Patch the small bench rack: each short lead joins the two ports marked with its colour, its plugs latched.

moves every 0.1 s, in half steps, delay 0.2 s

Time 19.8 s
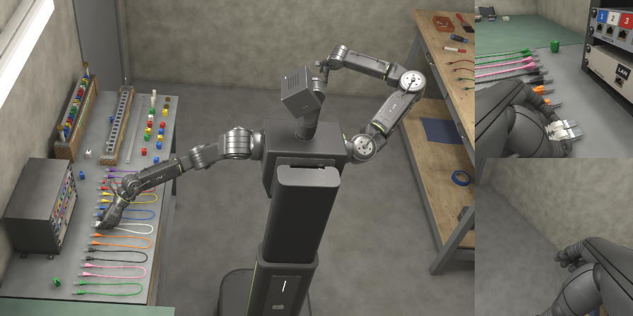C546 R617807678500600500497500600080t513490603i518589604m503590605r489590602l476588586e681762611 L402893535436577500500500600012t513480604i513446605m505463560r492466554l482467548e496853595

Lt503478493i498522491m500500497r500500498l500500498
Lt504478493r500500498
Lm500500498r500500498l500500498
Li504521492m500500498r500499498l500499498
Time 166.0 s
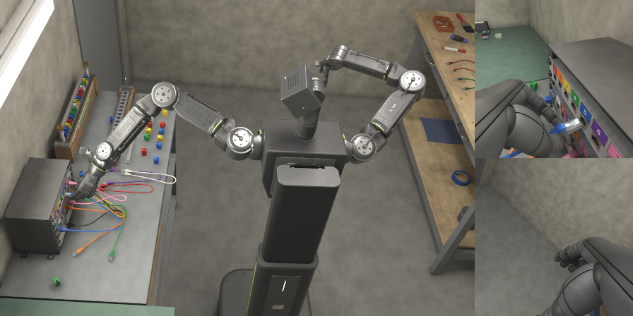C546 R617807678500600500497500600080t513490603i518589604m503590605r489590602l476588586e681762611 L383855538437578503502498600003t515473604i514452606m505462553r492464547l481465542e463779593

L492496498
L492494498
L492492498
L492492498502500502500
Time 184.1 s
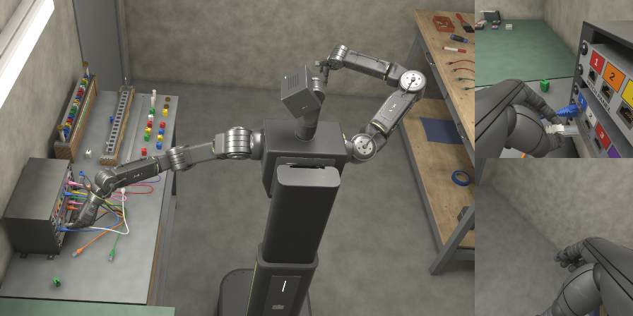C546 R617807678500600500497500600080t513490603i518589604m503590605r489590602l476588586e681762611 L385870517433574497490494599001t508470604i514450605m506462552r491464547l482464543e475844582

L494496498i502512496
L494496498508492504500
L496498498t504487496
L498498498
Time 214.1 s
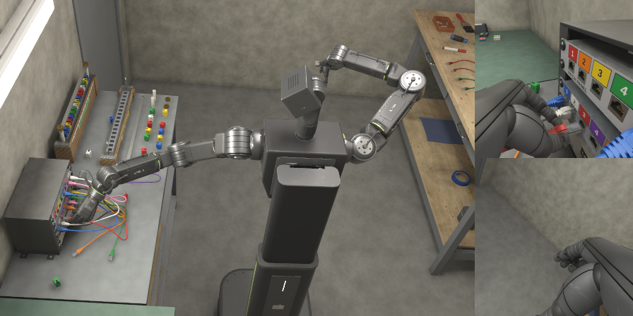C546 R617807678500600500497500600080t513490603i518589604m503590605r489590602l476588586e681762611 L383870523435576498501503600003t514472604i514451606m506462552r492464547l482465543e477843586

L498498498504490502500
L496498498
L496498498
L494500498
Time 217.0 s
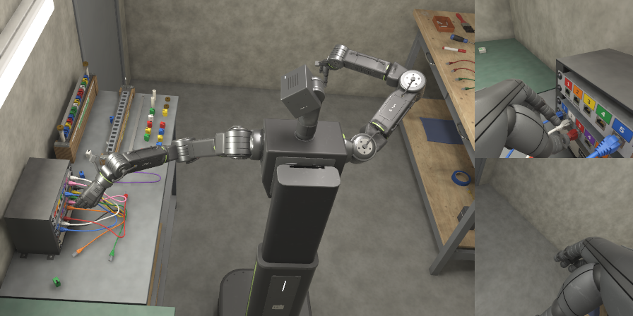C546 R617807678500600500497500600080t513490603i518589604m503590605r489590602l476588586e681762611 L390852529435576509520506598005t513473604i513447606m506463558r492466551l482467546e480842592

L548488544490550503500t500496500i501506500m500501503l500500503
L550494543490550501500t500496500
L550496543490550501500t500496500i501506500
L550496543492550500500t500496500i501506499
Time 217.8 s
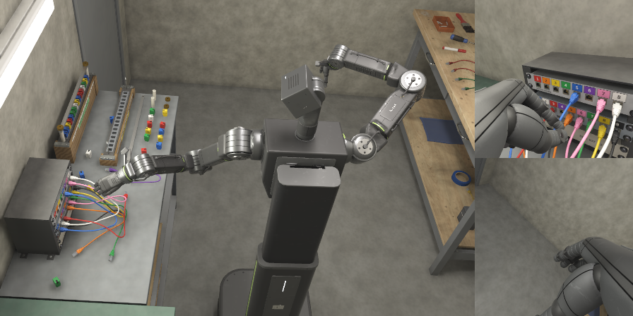C546 R617807678500600500497500600080t513490603i518589604m503590605r489590602l476588586e681762611 L406848545446577533567516573000t513467604i514457605m505464562r492466556l482467550e493855590

L521498521496526500500i500503499m500500498r500500498l500500499e487464549
L519498517496522500500l500500498e442376623
L523508519496524498500m500500498r500500498e405282663
L529524524496528498500t500497499e383212640
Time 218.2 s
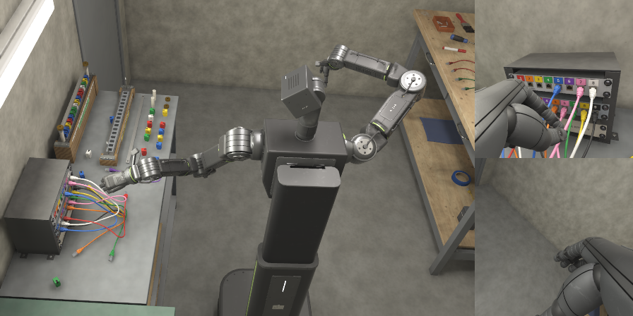C546 R617807678500600500497500600080t513490603i518589604m503590605r489590602l476588586e681762611 L411848550452578540579518558000t513466604i514456605m505463561r492466555l482467550e497857588

L534534528494532496500r500500499e377186569
L540550530494536496500m500500499e379202490
L544572536492542496500r500500499e381226400
L546594540492546498500e390292348
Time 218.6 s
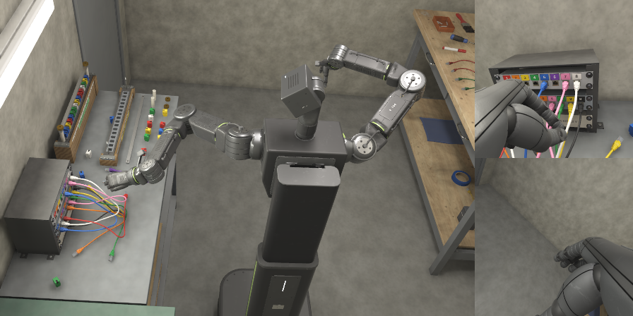C546 R617808678500600500497500600080t513490603i518589604m503590605r489590602l476588586e681762611 L415851554458579545587520546000t513466604i514457605m505463560r492466553l482467548e480819611

L546612546492546498500l501500499e407378329
L538618540494540498500e425454336
L526616529e442504357
L515604515498516500500e458532382
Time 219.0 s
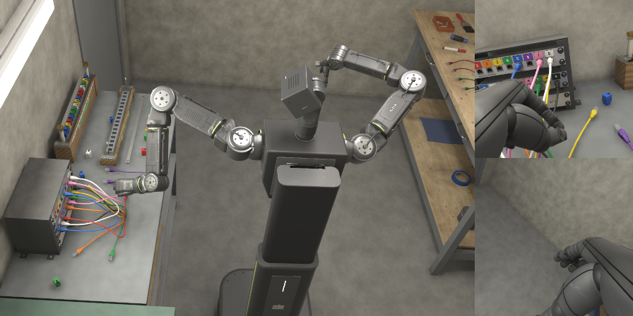C546 R617807677500600500497500600080t513490603i518589604m503590605r489590602l476588586e681762611 L422866560469581550595521524000t513466604i514457605m505463559r492466552l482467548e462783593

L508588508e471542405
L506562502e482534433
L504534498e490516460
hold
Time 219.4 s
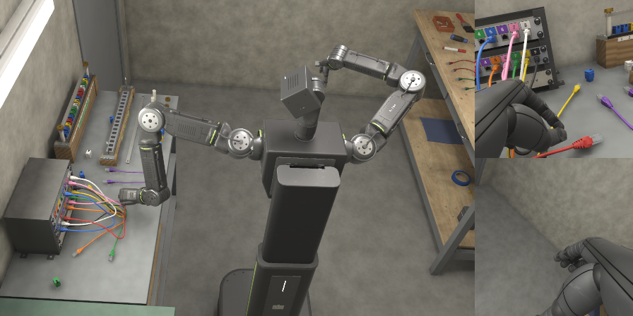C546 R617808678500600500497500600080t513490603i518589604m503590605r489590602l476588586e681762611 L424882563474582551597521515000t513466604i514457605m505463559r492466552l482467547e454785572

L504504496
hold
hold
hold
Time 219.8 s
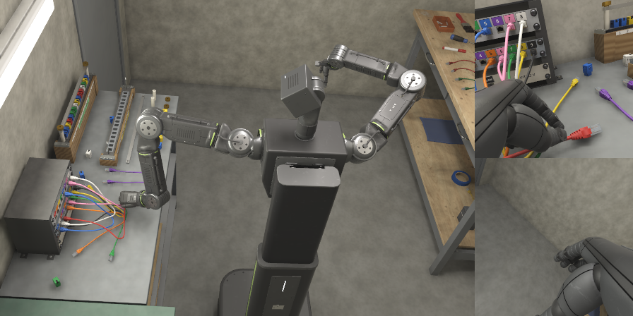C546 R617807678500600500497500600080t513490603i518589604m503590605r489590602l476588586e681762611 L424886563475582551597521514000t513466604i514457605m505463559r492466552l482467548e453788567

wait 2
Le503508522
Le504510530
Le506516542
Le506516542
Le508520542
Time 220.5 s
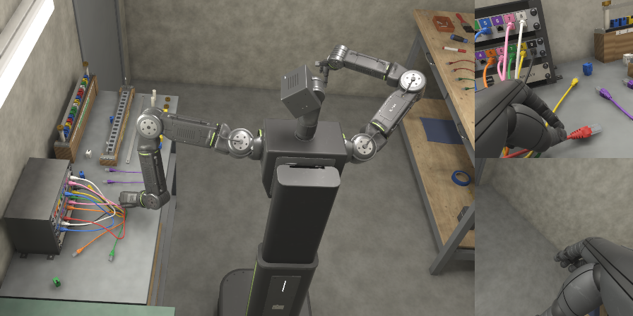C546 R617808678500600500497500600080t513490603i518589604m503590605r489590602l476588586e681762611 L424886563475582551597521514000t513466604i514457605m505463559r492466552l482467548e453789569

hold
hold
hold
hold
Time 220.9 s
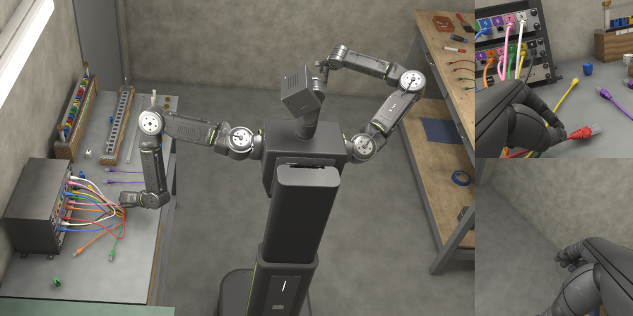C546 R617808678500600500497500600080t513490603i518589604m503590605r489590602l476588586e681762611 L424886563475582551597521514000t513466604i514457605m505463559r492466552l482467548e454791574

hold
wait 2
L499502512502500500500e497492490
L495508526t501496499i501504499e497492486
L494510532504502500500i501505499m500500499l500500499e495490478
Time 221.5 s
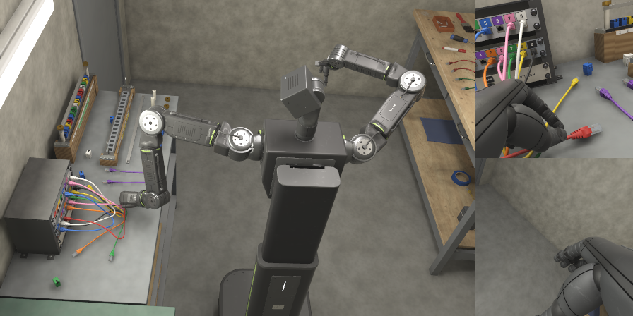C546 R617807678500600500497500600080t513490603i518589604m503590605r489590602l476588586e681762611 L424886563475582551597521514000t513466604i514457605m505463559r492466552l482467548e454792575

L494510532504502500500r500499499
L495504522504502500500t500500499i500501499m501500500r499500500l500499500
L499502512t500506500i499493500m500500503r500500502l500500501
Lt500510500i498485501m500500504r500501503
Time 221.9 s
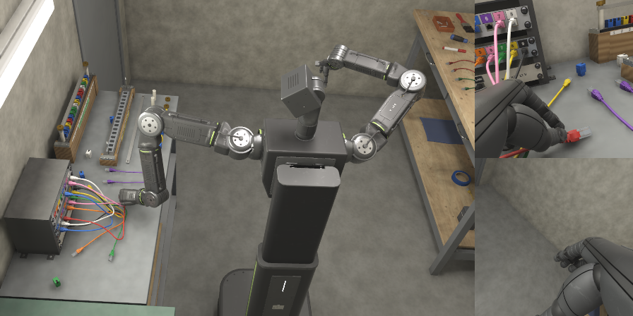C546 R617807678500600500497500600080t513490603i518589604m503590605r489590602l476588586e681762611 L423887567475582552597521513000t513466604i514457605m505463558r492466552l482467547e454790572

Li498488500l500500501
Lr500500502l500501502
Li500498499
hold
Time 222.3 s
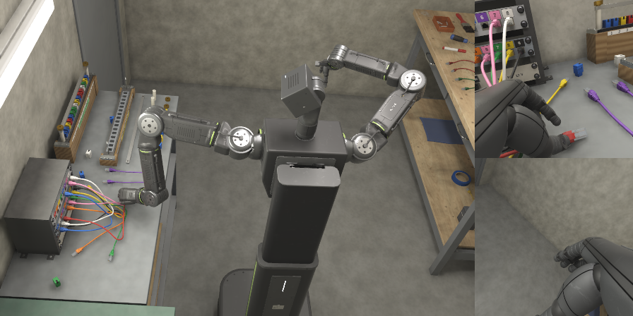C546 R617807678500600500497500600080t513490603i518589604m503590605r489590602l476588586e681762611 L423888569476581553597520513008t513475604i513446606m505463562r492466555l482466549e454790572

L502500498i500499500
L500508502
L496516508l501500500e497510476
L495522512e494510470
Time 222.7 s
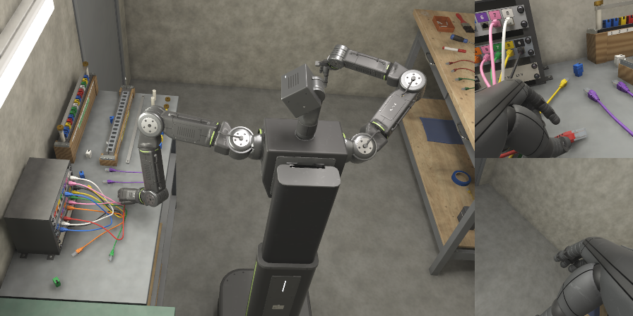C546 R617807678500600500497500600080t513490603i518589604m503590605r489590602l476588586e681762611 L423888569476581553597520513010t513477604i513445605m505463562r492466556l482467551e454790572

L497522510e494510468
L498514508
Ll500500499
hold
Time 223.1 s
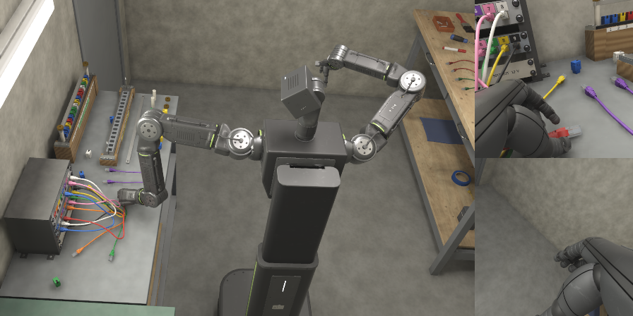C546 R617807678500600500497500600080t513490603i518589604m503590605r489590602l476588586e681762611 L422891571476581553597520513010t513477604i513444605m505463562r492466556l483467551e453792568

Lt500497500i500503500
L502498498t500495500i500505500
Li501505500
Lt500495500i501506500
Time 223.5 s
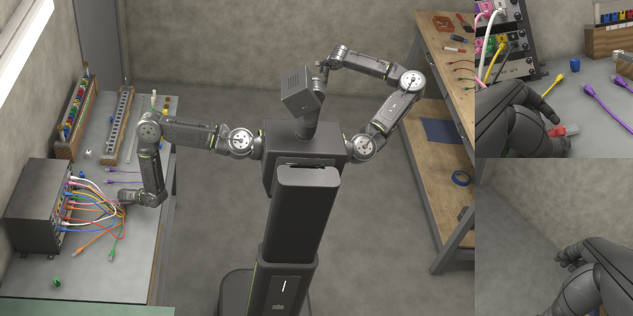C546 R617807678500600500497500600080t513490603i518589604m503590605r489590602l476588586e681762611 L422892572476581553597520513009t513476604i513446605m505463562r492466556l482467550e453792567

Lt500499499i500502499
Lt500495498i500507498m500500499r500500498l500500499
L500498498500500498500t500494498i501507498m500500497l500500498
L498498498501498488500r500500497
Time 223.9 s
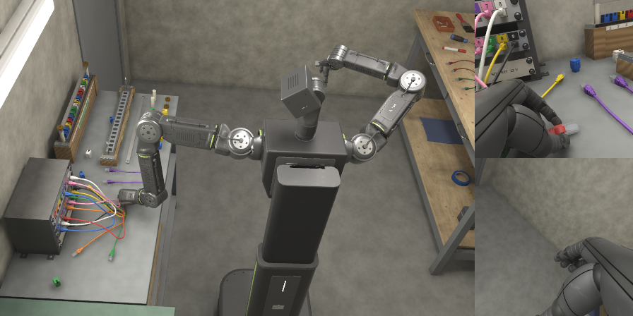C546 R617807678500600500497500600080t513490603i518589604m503590605r489590602l476588586e681762611 L422892571476581553597520513005t513473605i513449606m505463562r492466556l482467550e453792567

L496498498505498476500t500494499m500500497l500500498e502478506
L494498498506496466500m500500498r500500498
L494500496506496462500m500500498r500499498l500499499
L494500496506496460500
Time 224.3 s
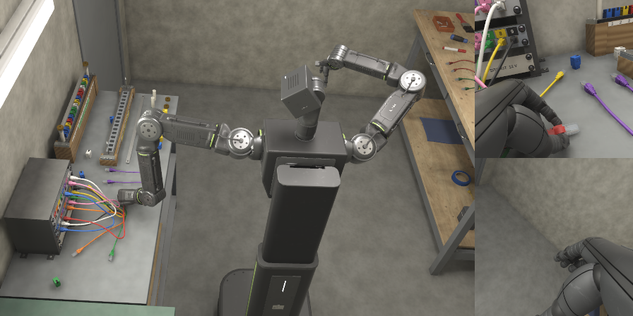C546 R617807678500600500497500600080t513490603i518589604m503590605r489590602l476588586e681762611 L421892571480582554598515514004t513473604i513450606m505463559r492466553l482467548e453791568

L494500496506496460500
L492500496506494460500
L494500496504496464500
L496500496501498486500
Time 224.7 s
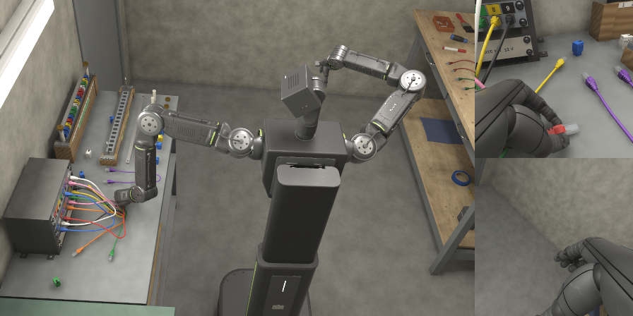C546 R617807678500600500497500600080t513490603i518589604m503590605r489590602l476588586e681762611 L421892572499582557598490516004t513473605i513450606m505463558r492465551l482466547e454787570

L500500496497502510500
L504500498494504530500
L504502498494504538500
L504502498496502530500
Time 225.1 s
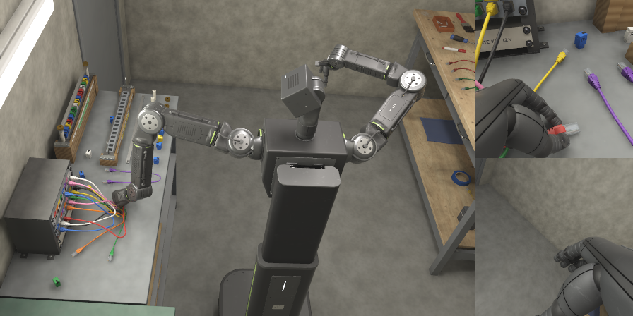C546 R617807678500600500497500600080t513490603i518589604m503590605r489590602l476588586e681762611 L420892571504582558597483517004t513473605i513450606m505463558r492465551l482466547e454785571

hold
L502500498498500508500
hold
L502500498500500502500
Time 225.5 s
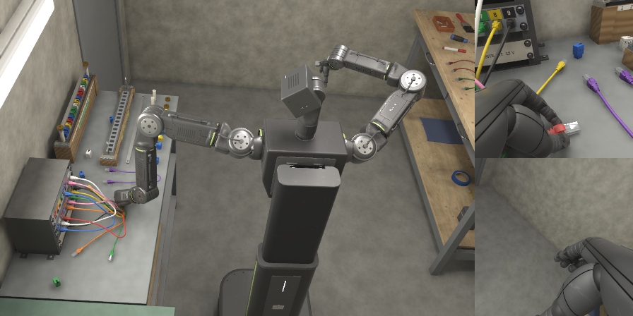C546 R617807678500600500497500600080t513490603i518589604m503590605r489590602l476588586e681762611 L420893571492583556599499516004t513473605i513450606m505463558r492465551l482466547e453788569

hold
hold
Lt500493498i501507498l500500499
L502496498t500489497i501510497m500500498r500500498l500500498
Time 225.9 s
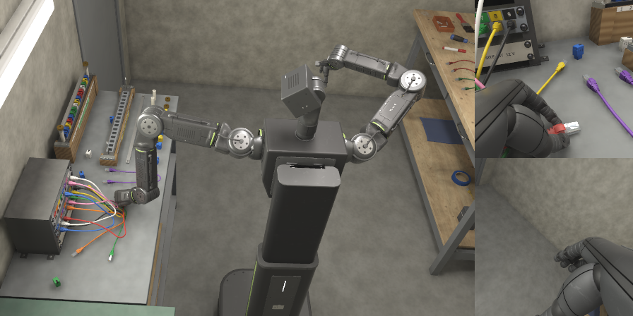C546 R617807678500600500497500600080t513490603i518589604m503590605r489590602l476588586e681762611 L420893571491583556599500516003t513473605i513450606m505463558r492465551l482466547e453788569

L502484498i501511496
L502468498m500500497r500500498l500499498
L502448498t501489497i502511496r500499498
L506432496502498500500m500500498l500499498
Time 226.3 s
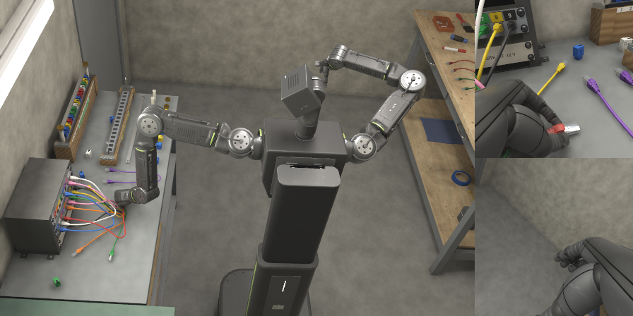C546 R617807678500600500497500600080t513490603i518589604m503590605r489590602l476588586e681762611 L420892571491583555599500516003t513472605i513451606m506463556r492465549l482466545e453788569

L525420487506492498500m500499498
L545412474510482497500t501486495i502513495r499499499e524440539
L552408457512472495500t501484494i502515494
L547408445512462495500t502482494i503517493
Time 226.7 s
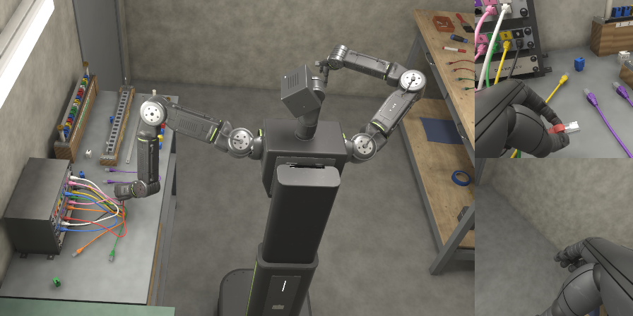C546 R617807678500600500497500600080t513490603i518589604m503590605r489590602l476588586e681762611 L422881570491582556598499518003t513472605i513451606m506462553r492464548l482465543e456781576

L527412438510456497500t502480493i504520492
L505418436508452500500t502478491i504521490
L484422433504450500500i504522490
L470424433502450500500
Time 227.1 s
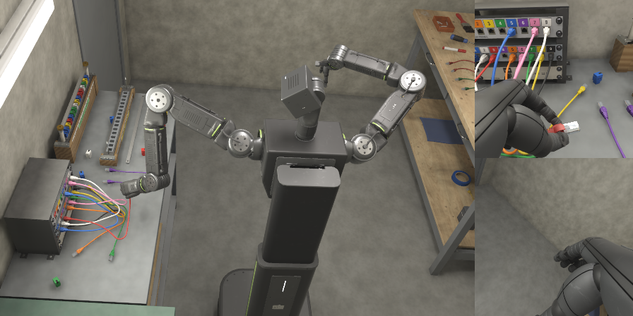C546 R617807678500600500497500600080t513490603i518589604m503590605r489590602l476588586e681762611 L428869563483579558594496534002t513471604i513451606m506462553r491464547l482465543e460772581

L462428432502448500500t503478491
L458432432500448500500e531450514
L456440432500448500500
L452450432500450502500
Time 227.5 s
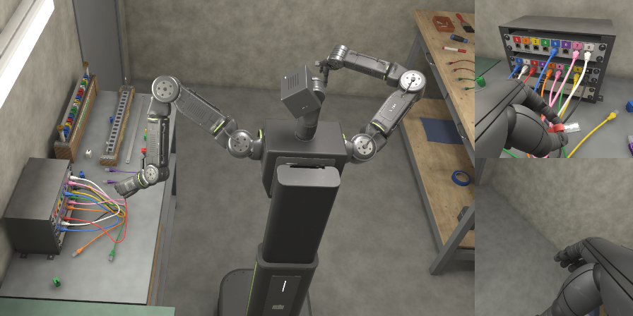C546 R617807678500600500497500600080t513490603i518589604m503590605r489590602l476588586e681762611 L423856552466578552579494561002t512471604i514451606m506462553r491464547l482465543e465764585

L448464433500450502500
L444476433498450500500
L438490431498450500500
L434502429498448500500
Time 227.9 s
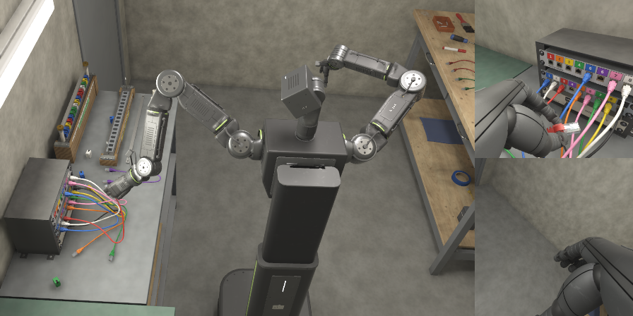C546 R617807678500600500497500600080t513490603i518589604m503590605r489590602l476588586e681762611 L414848541453578541560494580002t512471604i514451606m506462553r491464547l482465543e468759585

L430512428500448500500
L428518428500448500500
L426522428500448500500t505478491
L428524430498450500500
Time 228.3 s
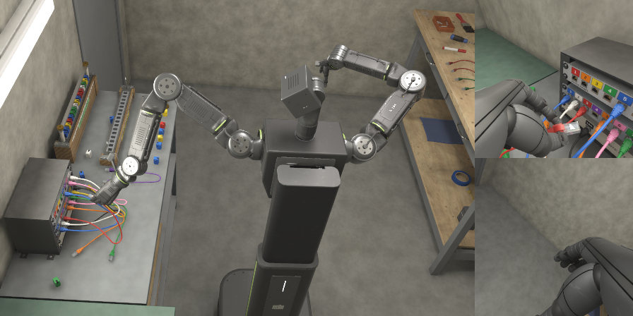C546 R617807678500600500497500600080t513490603i518589604m503590605r489590602l476588586e681762611 L403848529444578526535494593002t512471604i514451606m506462553r491464547l482465543e466761583

L432522433498452502500
L441520441500458502500
L453516452500466500500
L466512464500476500500
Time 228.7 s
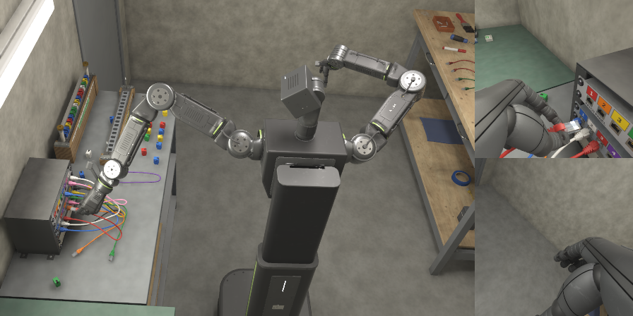C546 R617807678500600500497500600080t513490603i518589604m503590605r489590602l476588586e681762611 L391852518439578510509495599002t514471604i514451606m506462553r491464547l482465543e460768579

L479506477500484500500
hold
Lt501484494i502516493
Lt500490496i500511496
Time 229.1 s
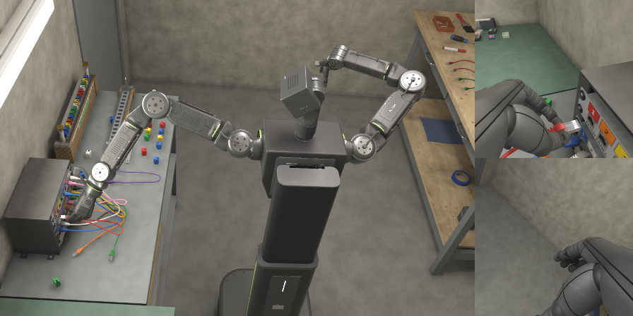C546 R617807678500600500497500600080t513490603i518589604m503590605r489590602l476588586e681762611 L386854513438578502495494600002t514471605i514451606m506462553r491464547l482465543e457775575

hold
Li501511496
Lt500489497
L502498498498502500500
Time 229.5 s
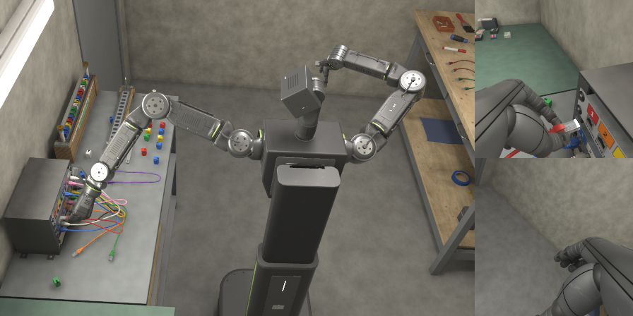C546 R617807678500600500497500600080t513490603i518589604m503590605r489590602l476588586e681762611 L385854512438578501494494600003t514472604i513451606m506462553r491464547l482465543e457775575

L496498498494510500500t500491498i502509497
L490498497490516503500i501508498
L488498497492516502500t499492498m500500501l501500501
L488498497i501507498r500501501
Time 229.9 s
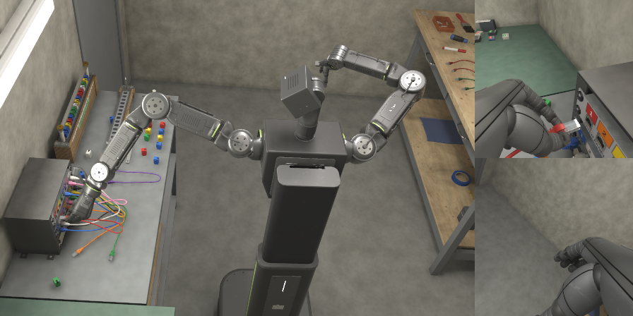C546 R617807678500600500497500600080t513490603i518589604m503590605r489590602l476588586e681762611 L385854512438578501497496600003t514472605i513450606m506462553r491464547l482465543e457776575

L492500498498504500500t499494498i501508497m500501502
Lr500501501l500501501
Lr500500501
Li501507498m500500501
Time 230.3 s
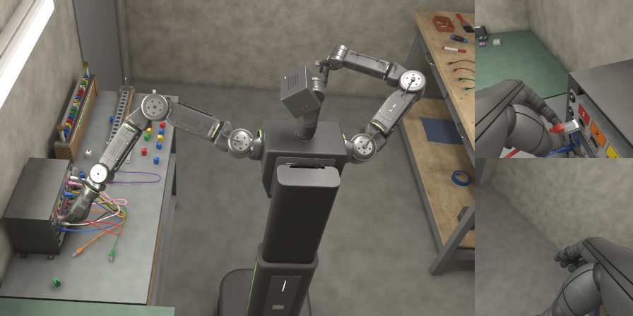C546 R617807678500600500497500600080t513490603i518589604m503590605r489590602l476588586e681762611 L383854512437578502503499600003t514472605i513450606m506462554r491464548l482465544e456778575

hold
Lr500500501l501500501
hold
L502498498506500500500m500500501
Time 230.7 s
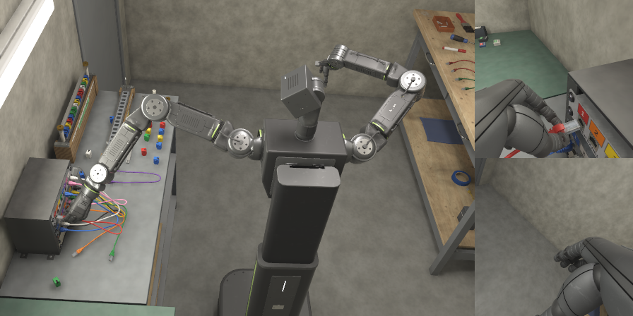C546 R617807678500600500497500600080t513490603i518589604m503590605r489590602l476588586e681762611 L383854512438578502502499600003t513472605i513450606m506463555r491465549l482466544e456778575

L500498496510498499500
L498498496
L496498496
L494498496
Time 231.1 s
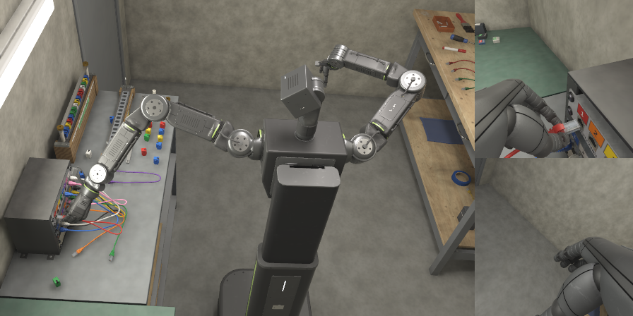C546 R617807678500600500497500600080t513490603i518589604m503590605r489590602l476588586e681762611 L382854512438578504502496600003t513472605i513450606m506463556r491465550l482466545e456777574

L492498498
L492498498
L492496498
L492494498
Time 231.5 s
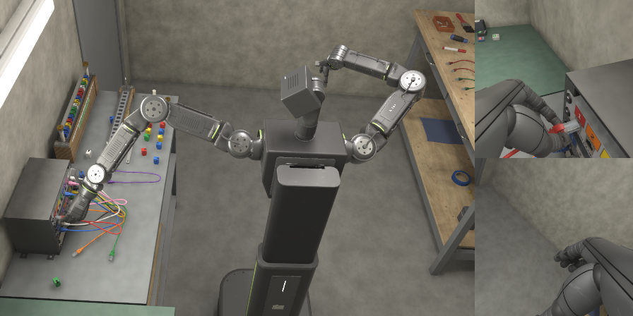C546 R617807678500600500497500600080t513490603i518589604m503590605r489590602l476588586e681762611 L381854512438578505501495600003t513472605i513450606m506463556r491465550l482466545e456776572

L492494498
L492496498
L490496499
L490498499
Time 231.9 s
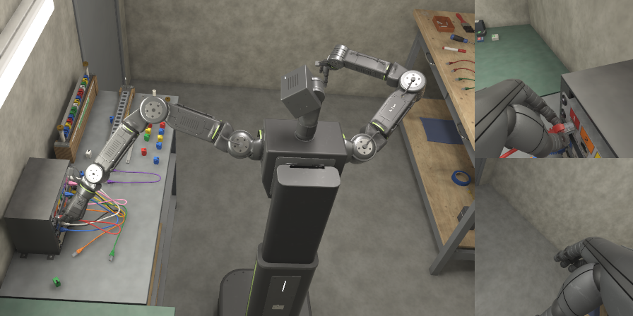C546 R617807678500600500497500600080t513490603i518589604m503590605r489590602l476588586e681762611 L380854512438578505501495600003t513472604i513450606m506463556r491465550l482466545e456776571

L492498496500498500500t499494498
L498498496
L506498498
Lt500492498i502508498
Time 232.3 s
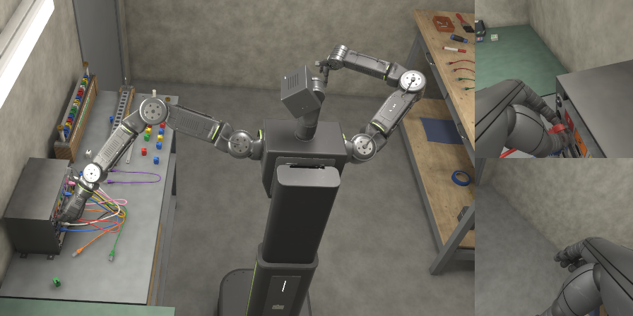C546 R617807678500600500497500600080t513490603i518589604m503590605r489590602l476588586e681762611 L378854512438578505501495600003t513472604i513450606m506463556r491465550l482466545e455777570

Lt499493498i501507498
L506498498
hold
hold
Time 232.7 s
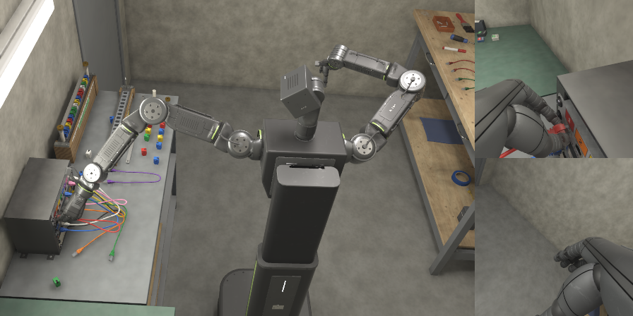C546 R617807678500600500497500600080t513490603i518589604m503590605r489590602l476588586e681762611 L378854512438578504501495600003t513472604i513450606m506463556r491465550l482466545e456777570

L510492497t499493498
L516484497t500497499i501503499
L526474499t500501500i500499500
L534464506i500499500
L542468528500500502500t500502500i499498500
L545478554498500502500t500505500i499494500m500500502r500500502l500500501
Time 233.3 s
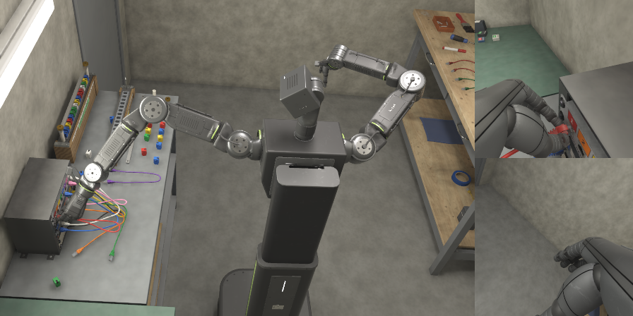C546 R617807678500600500497500600080t513490603i518589604m503590605r489590602l476588586e681762611 L379853512438578504501495600004t513473604i513450606m506463556r491465550l482466545e456775571

L550490581498500502500t500504500m500501503l500501503
L556496603498500502500m500501503l500501503
L564498615496500504500i500499500m500501503r500500502l500501503
L571498622
